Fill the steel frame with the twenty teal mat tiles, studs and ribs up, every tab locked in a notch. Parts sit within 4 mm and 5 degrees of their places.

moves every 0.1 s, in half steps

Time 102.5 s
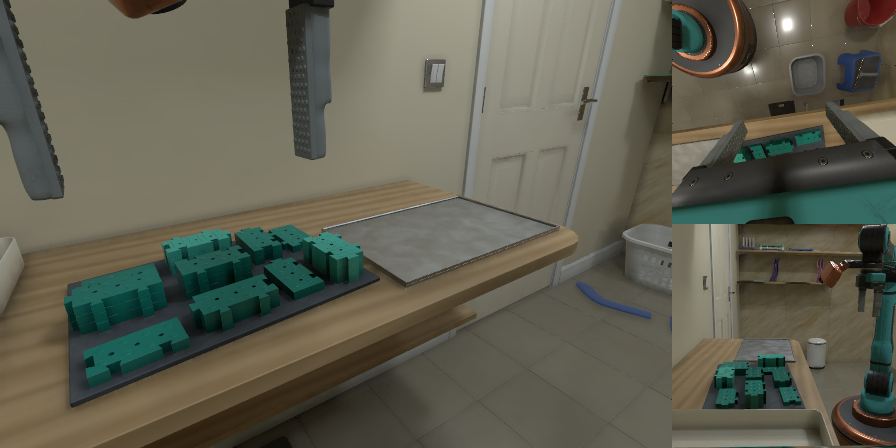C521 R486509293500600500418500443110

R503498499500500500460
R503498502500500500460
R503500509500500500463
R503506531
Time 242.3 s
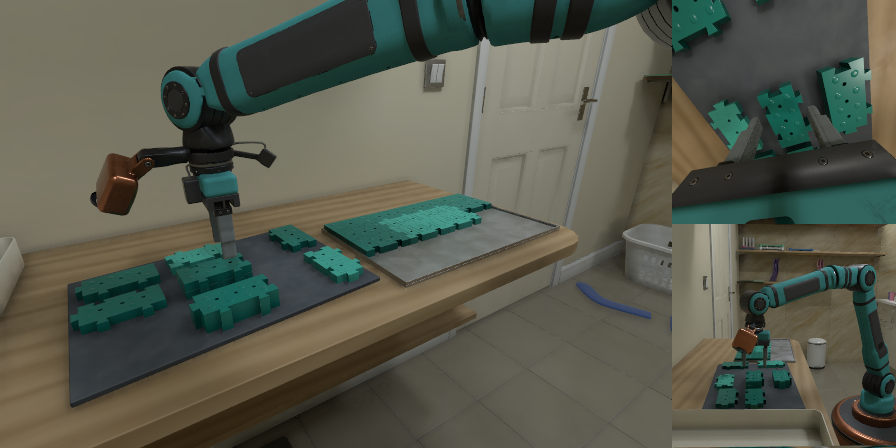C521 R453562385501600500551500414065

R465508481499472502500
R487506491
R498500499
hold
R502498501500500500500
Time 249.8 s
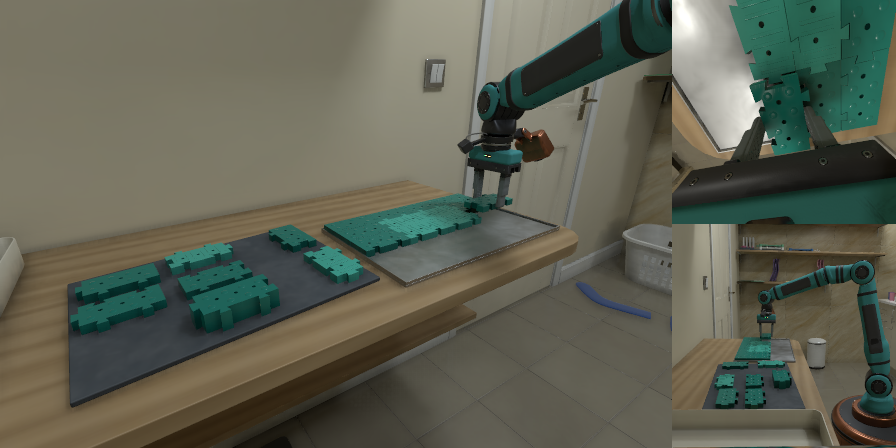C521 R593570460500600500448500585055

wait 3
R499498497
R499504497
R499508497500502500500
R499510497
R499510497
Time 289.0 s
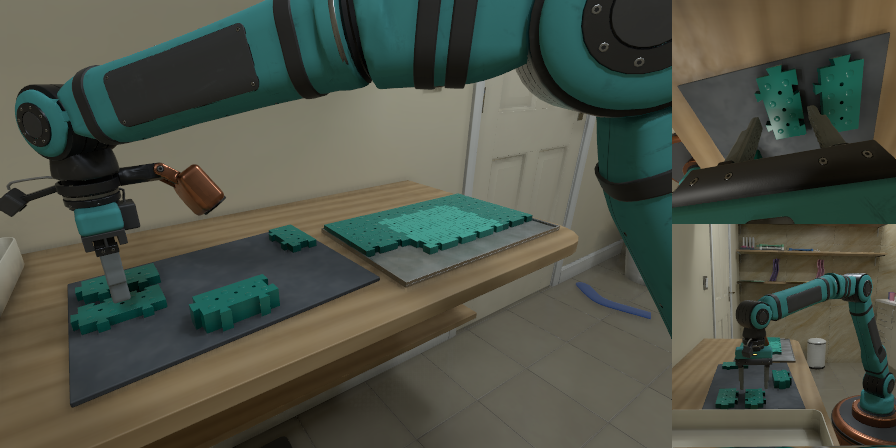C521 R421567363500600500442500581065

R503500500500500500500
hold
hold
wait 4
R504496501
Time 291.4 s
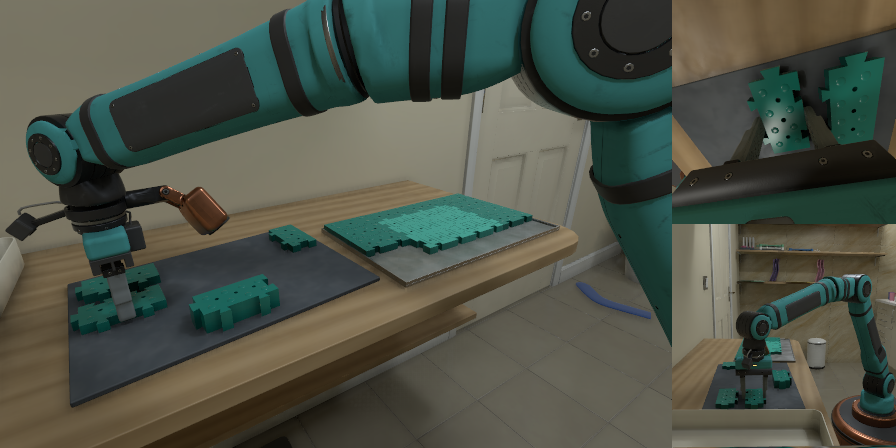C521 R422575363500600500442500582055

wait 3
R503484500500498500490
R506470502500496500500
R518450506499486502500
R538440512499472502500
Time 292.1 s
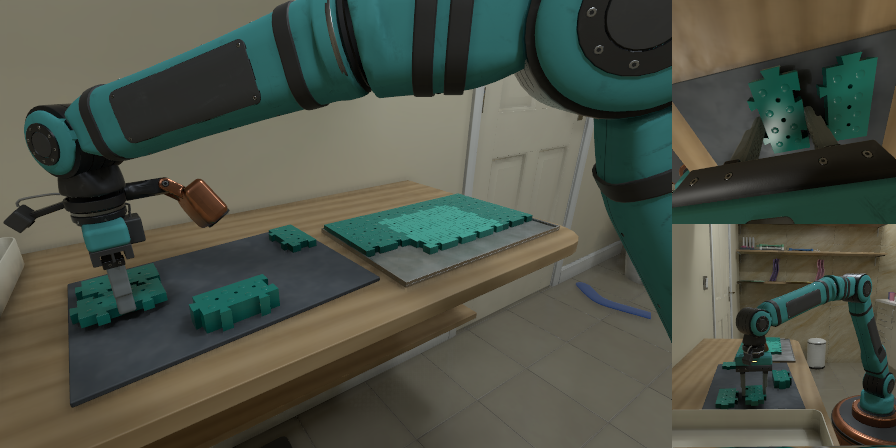C521 R422572364501600500441500581055

R566440525500448500500
R592450536502428501500
R613468543501412501500
R622484545500406500500
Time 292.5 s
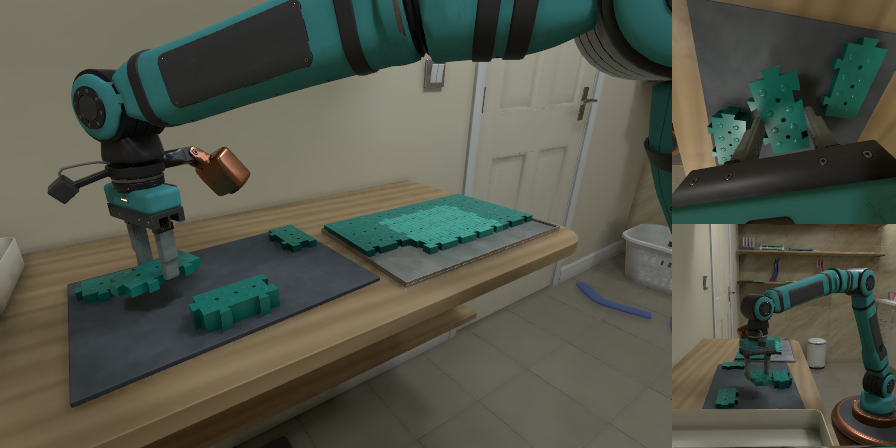C521 R435563369500600500416500555055

R626494547502402499500
R626498548502400499500
R626496549502400500500
R625496548500400500500
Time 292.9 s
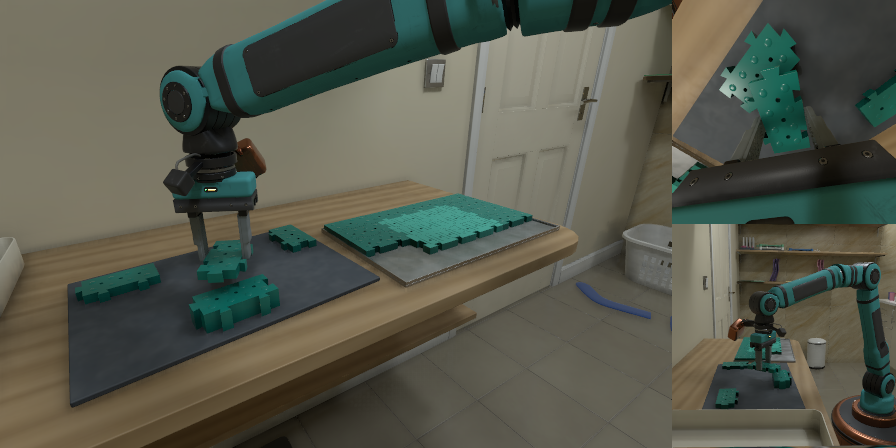C521 R460563378500600500401500487055

R625496549500400500500
R625496548500400500500
R627496549502400501500
R627496548500400500500
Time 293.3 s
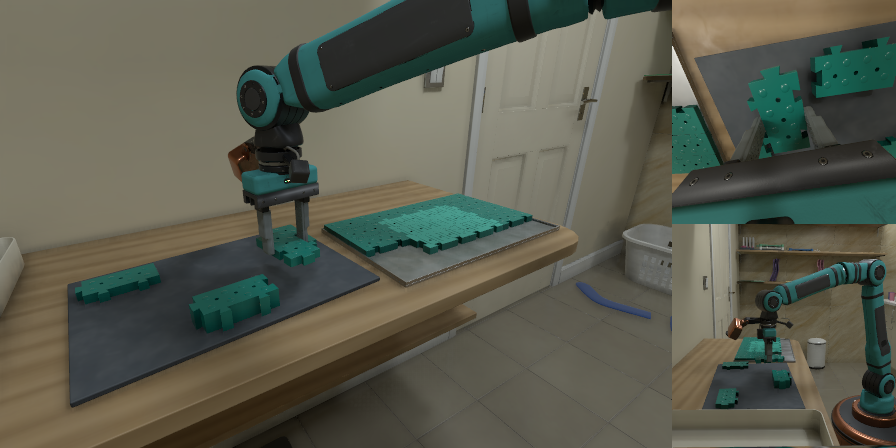C521 R480562386500600500423500436055

R626496548500400500500
R624496547500400500500
R626496548502400499500
R625498548502400499500
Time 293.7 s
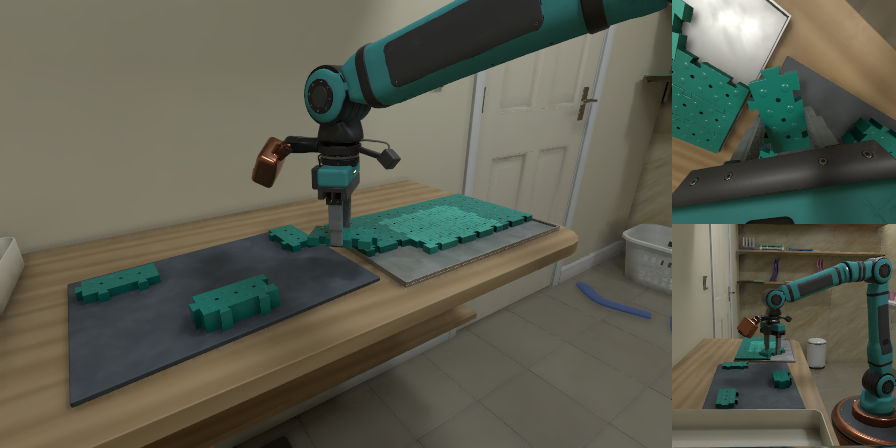C521 R506562397499600500485500401055

R620506544500404498500
R612514541500410498500
R588524533500430498500
R564528524500450500500
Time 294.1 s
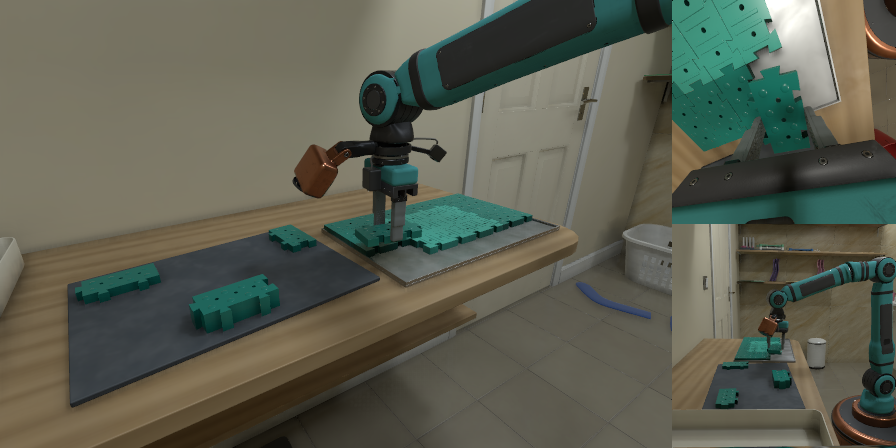C521 R526565404500600500541500409055

R534526513500472500500
R515520506
hold
hold
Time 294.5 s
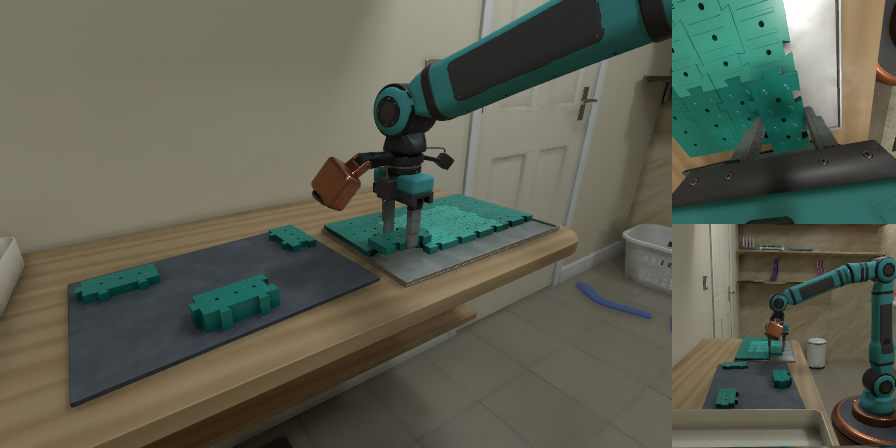C521 R530569406500600500552500414055

R501498498
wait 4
R499498497
hold
hold
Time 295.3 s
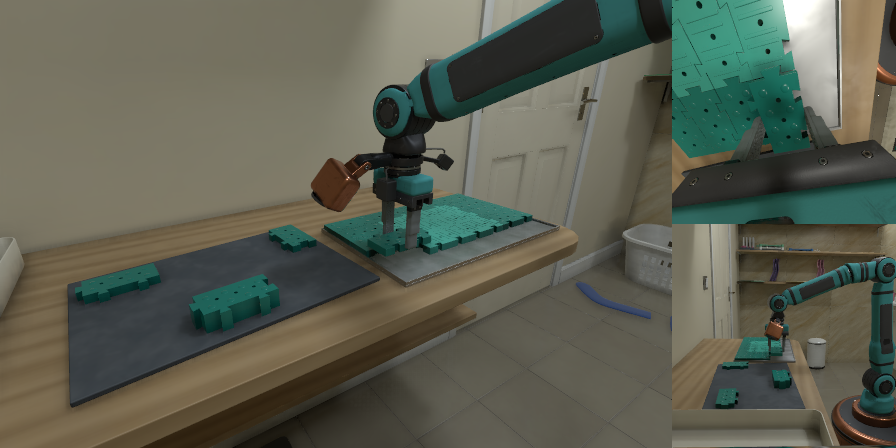C521 R530570406500600500551500414055

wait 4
R500500500
R500504500
R501510498
R501510498
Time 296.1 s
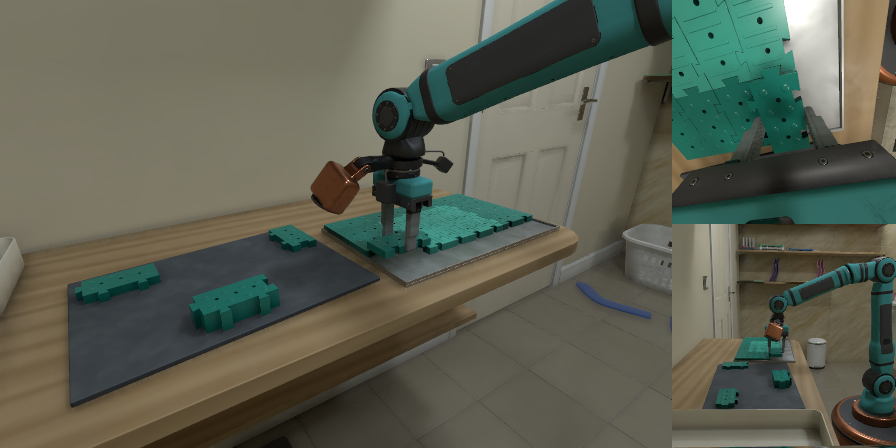C521 R530571406500600500551500414055

R501510498
R500508500
R501510498
R501508498
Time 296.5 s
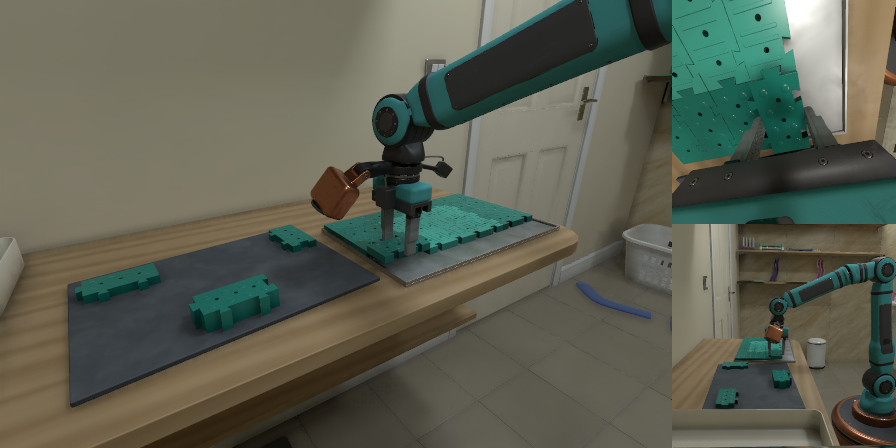C521 R530573406500600500551500414055

hold
hold
hold
R503498499500500500510
hold
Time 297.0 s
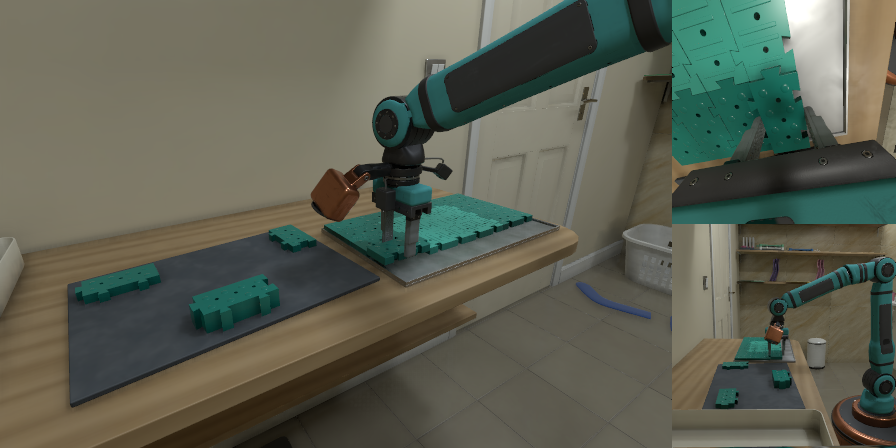C521 R530574406500600500551500414063

hold
hold
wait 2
R499486497
R497472498
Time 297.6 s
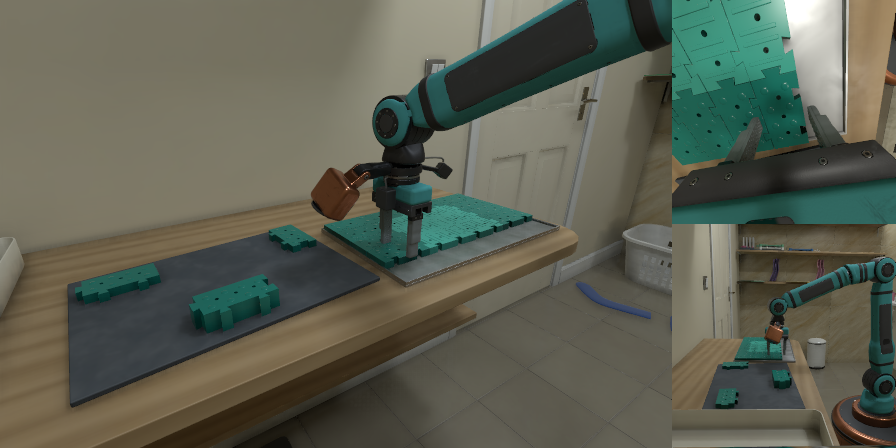C521 R530573406500600500551500414065

R480456495
R458450491500498500500
R421458483
R390472478
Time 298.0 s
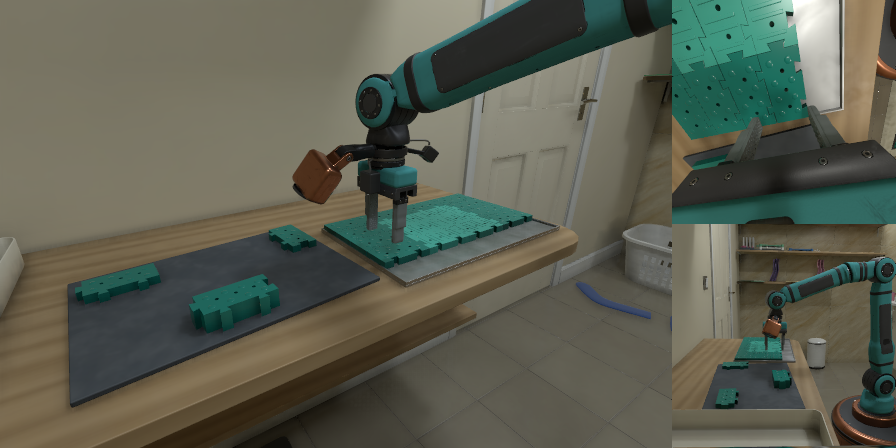C521 R523566404500600500552500415065

R365486472500498500500
R353494468500496500500
R348498468
R348500468
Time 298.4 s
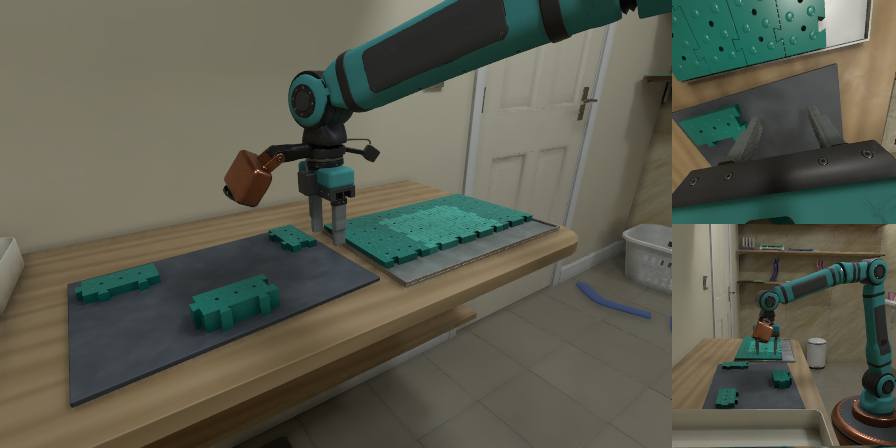C521 R493564399501600500554500416065

R348500467499498502500
R348498467499496502500
R349498469
R348498470
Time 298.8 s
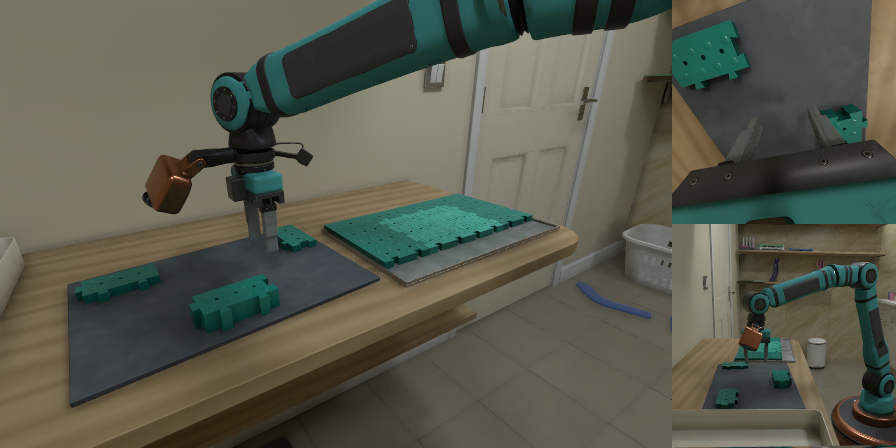C521 R465564393501600500555499416065

R348498469501498503500
R348498469501496503500
R350498469
R350500471499496502500
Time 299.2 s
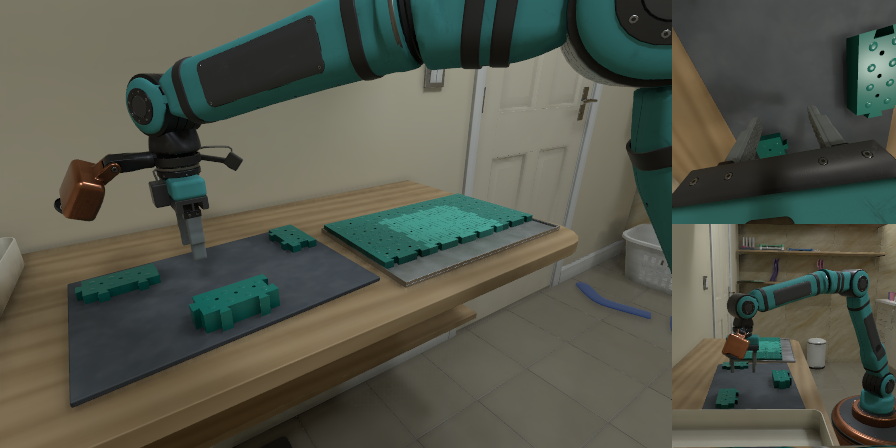C521 R437564387501600500557500417065

R355502471
R366504473
R396508478
R427512483502498501500
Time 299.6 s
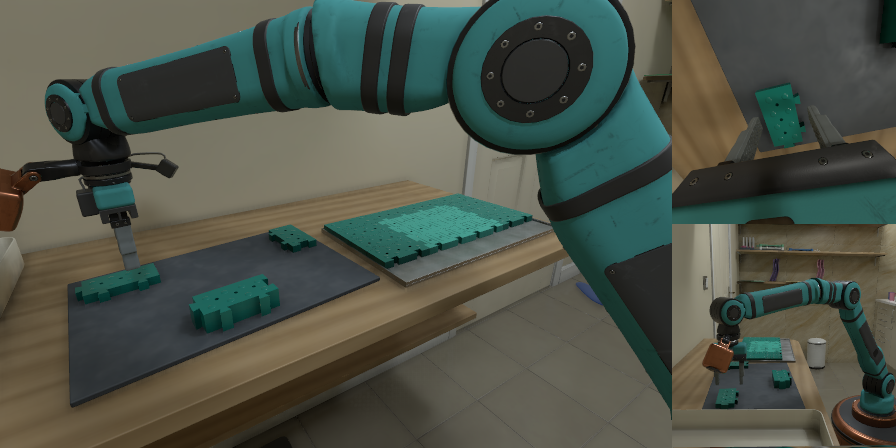C521 R414566383501600500557499418065

R462510491
R483508496
R497504500499500502500
R502500501
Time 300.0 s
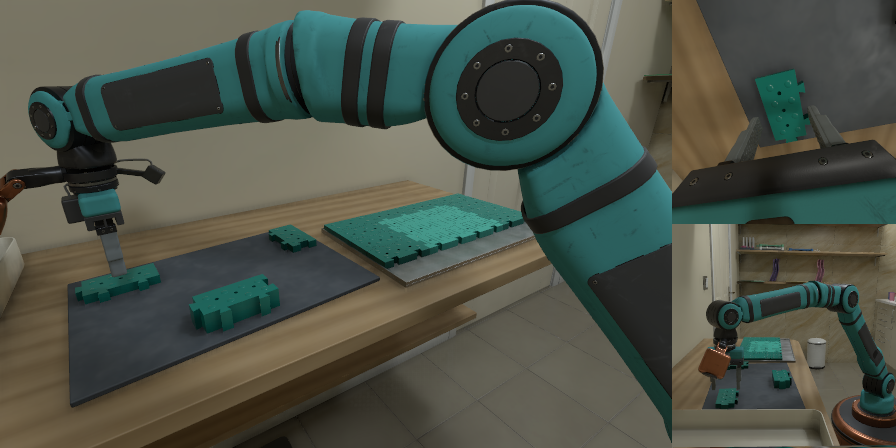C521 R410567382500600500558500418065

hold
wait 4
R504496501
hold
hold
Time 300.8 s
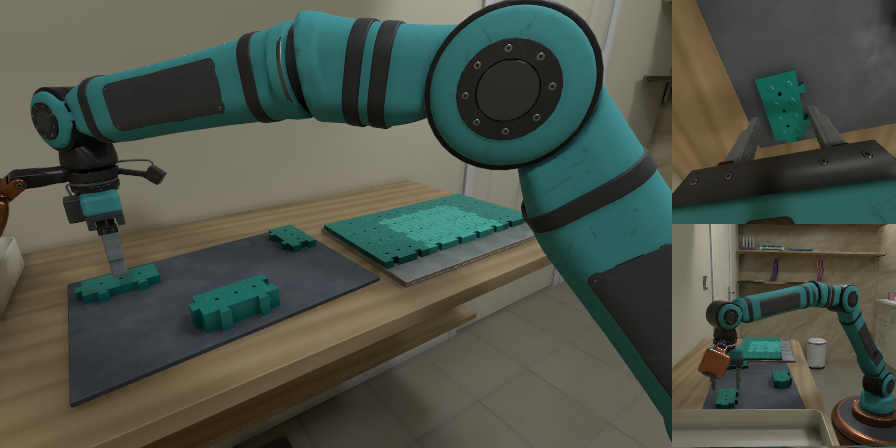C521 R410568382500600500558500418065

hold
R503504500
R503512500
R503520500
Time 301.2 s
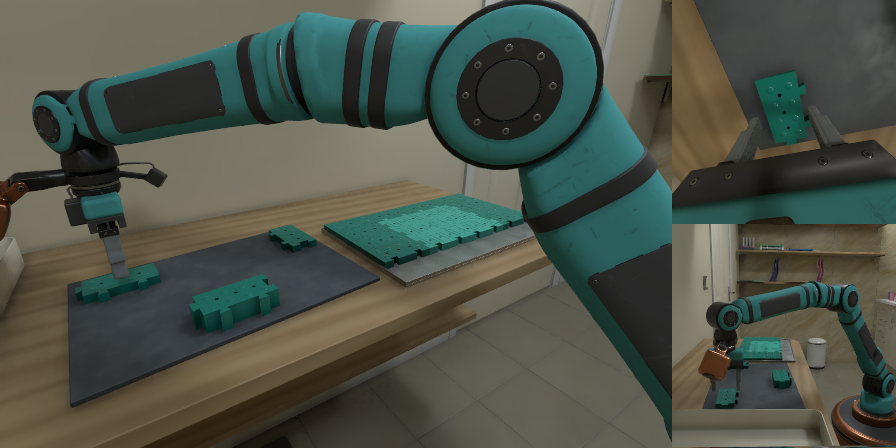C521 R411569382500600500558500418065

R503524500
R503524500
R503522500
R501516498
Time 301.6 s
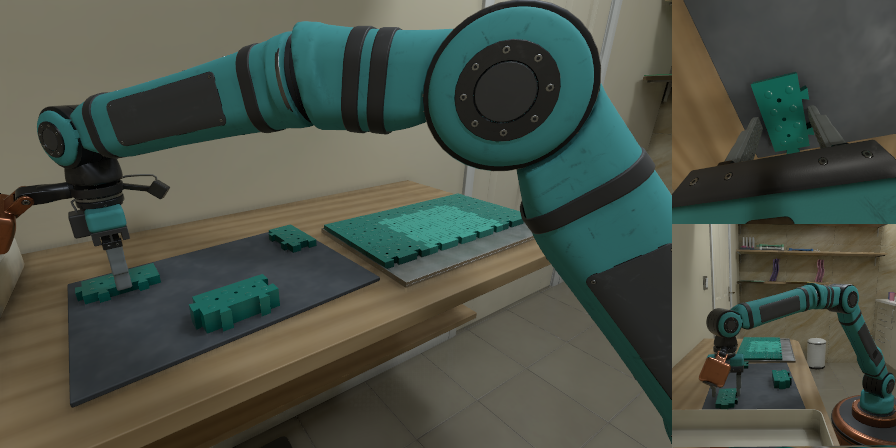C521 R411574382500600500558500418065

R501510498
hold
R503500500
R503498500500500500482
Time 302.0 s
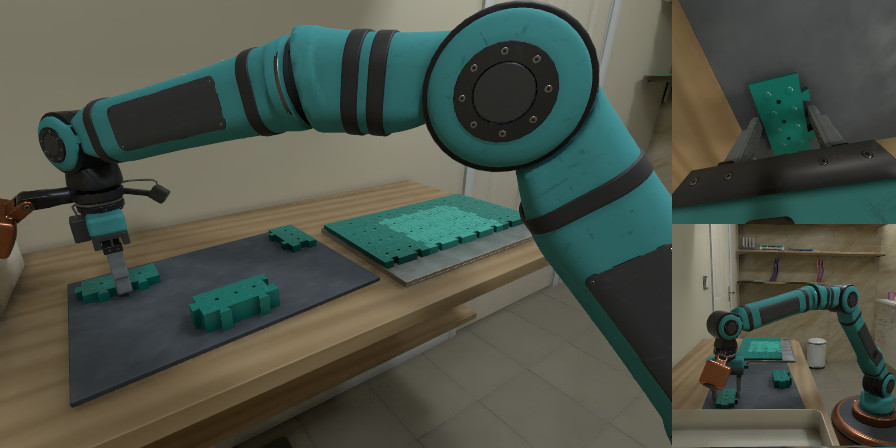C521 R410575382500600500558500418065

hold
hold
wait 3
R503484500
R507468500500504500500
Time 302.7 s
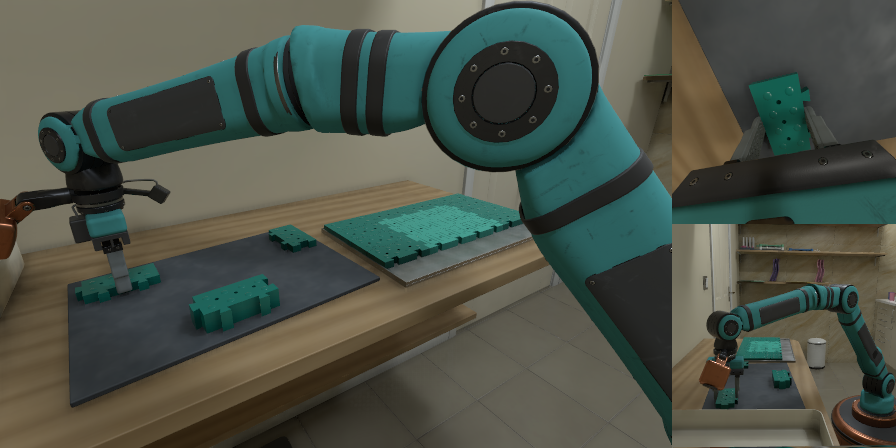C521 R411575382500600500558500418055

R523448502500514500500
R544440504502530501500
R578440506502554501500
R609452509500576500500
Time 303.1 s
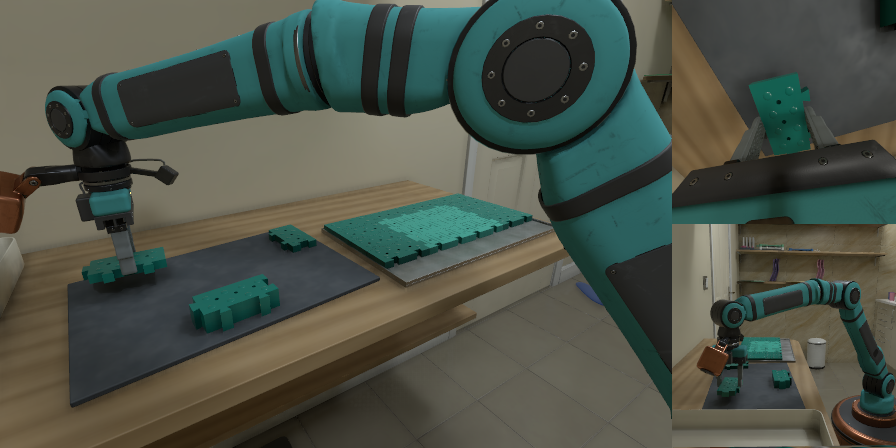C521 R417566383500600500542500409055

R631468513500592500500
R643484513500600500500
R646494512500604500500
R648496514500604500500
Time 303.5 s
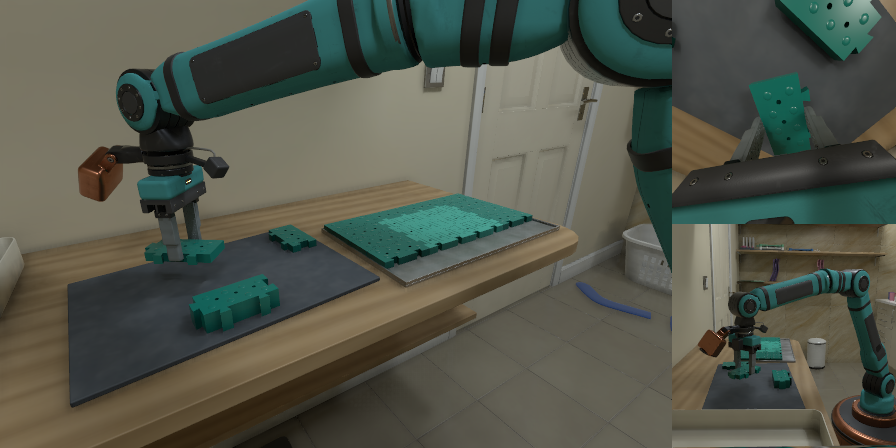C521 R442563385500600500482499402055

R647496513502604500500
R648496514502604499500
R648496512501604497500
R646496514500604497500
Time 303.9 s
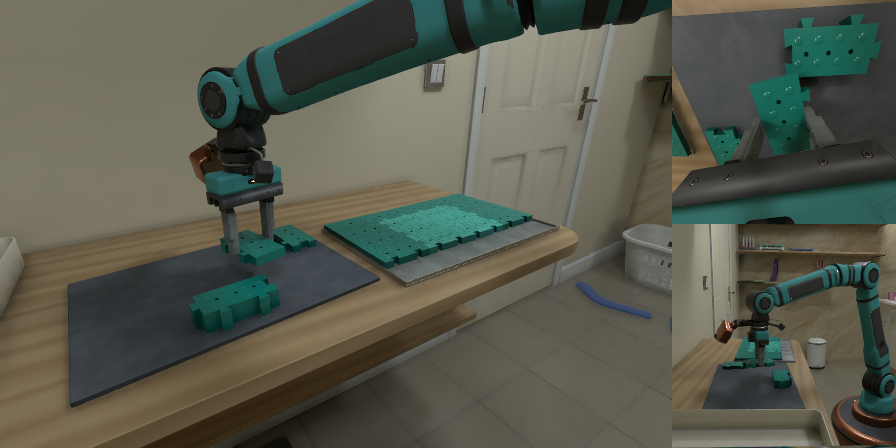C521 R469563388499600500424499435055

R647496513501604498500
R648496515501604498500
R648496513501604498500
R646496514500606498500
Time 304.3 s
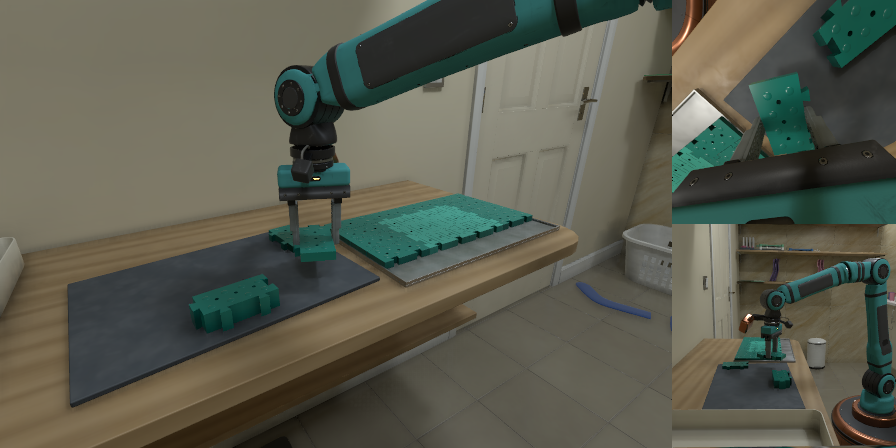C521 R492563390499600500401499488055

R648498514500606498500
R647498515500604498500
R641504514499600498500
R630514512501592497500
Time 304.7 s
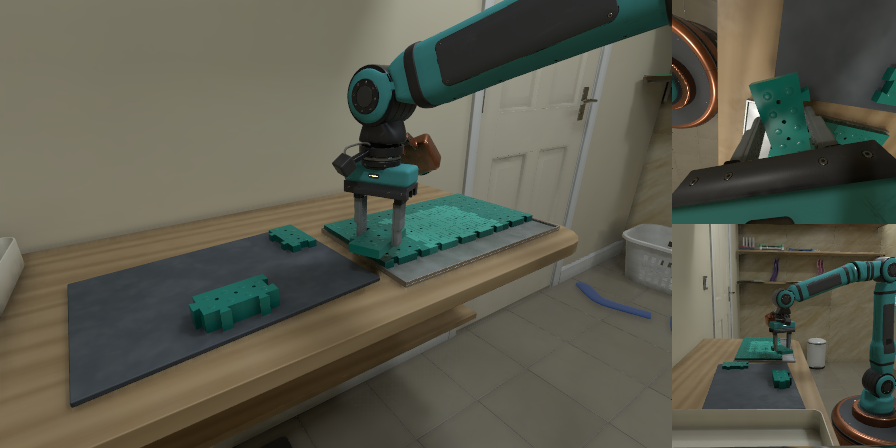C521 R522563393499600500420499559055

R601522510500572497500
R574528506500550497500
R540526504500528497500
R518520503501512498500
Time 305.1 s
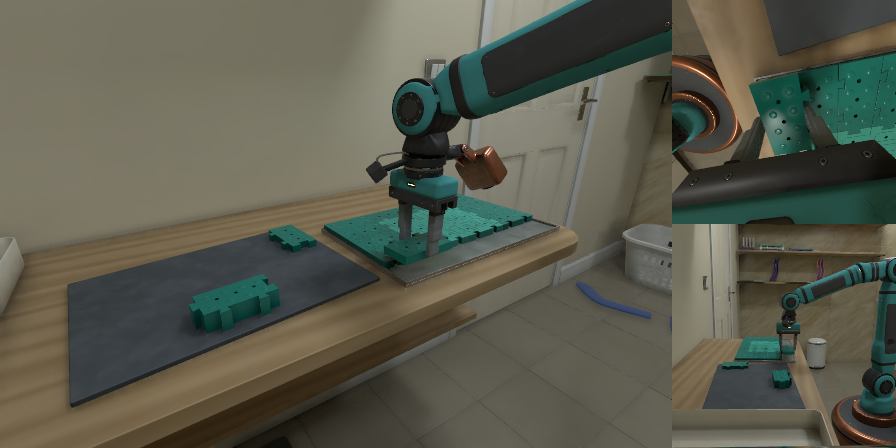C521 R537568394500600500447500585055

hold
R501502498
R501498498500500500500
hold
hold
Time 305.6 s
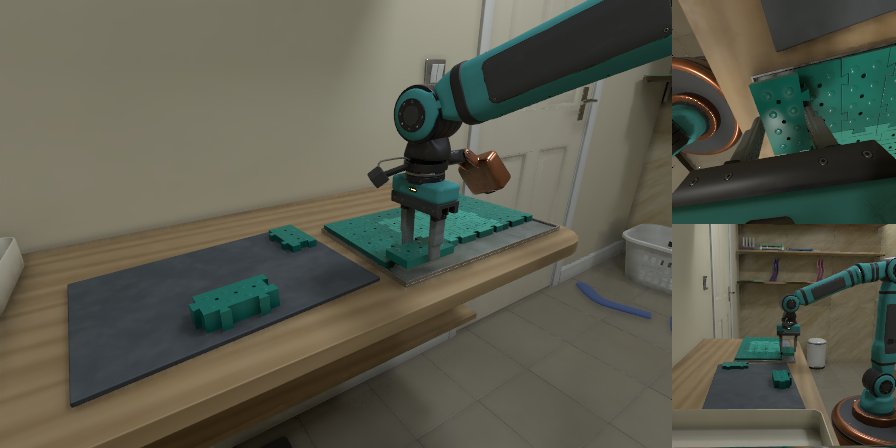C521 R537570394500600500448500585055

hold
hold
R499498497
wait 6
R503500499
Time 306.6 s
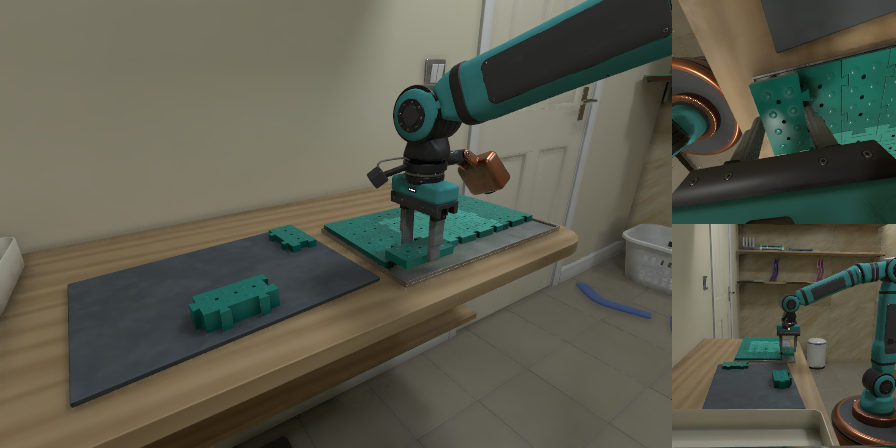C521 R537570394500600500448500585055

R503504499
R503508499
R501510498
R501510498
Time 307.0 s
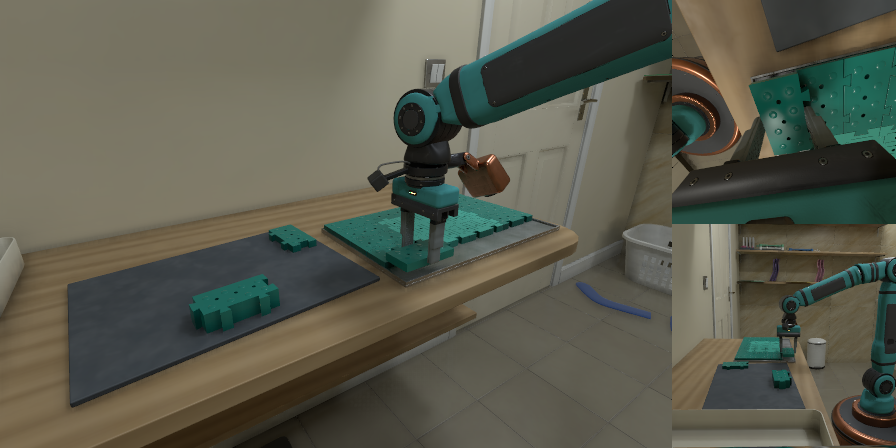C521 R537571394500600500448500585055

R501510498
R501508498
R501506498
R501504498
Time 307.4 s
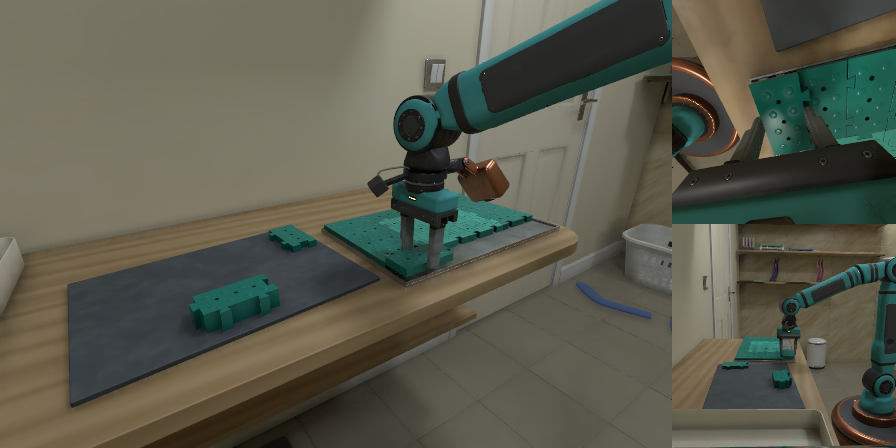C521 R537573394500600500448500585055

hold
hold
hold
R503498499500500500510
hold
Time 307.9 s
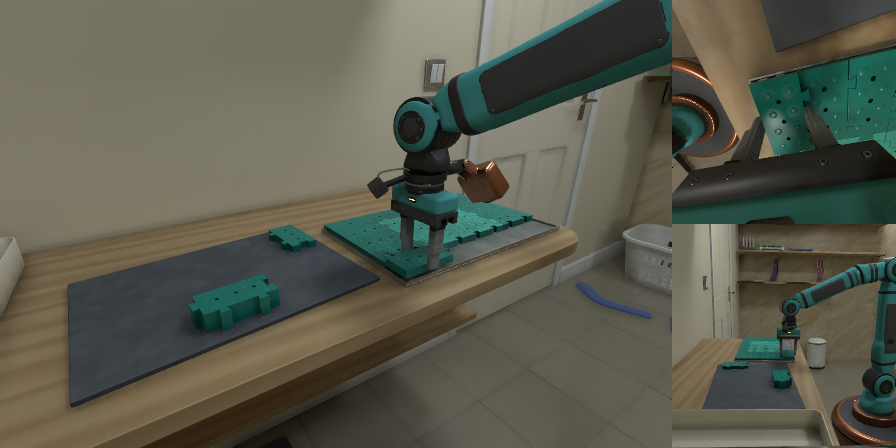C521 R537574394500600500448500585055

hold
R500498500
hold
hold
hold
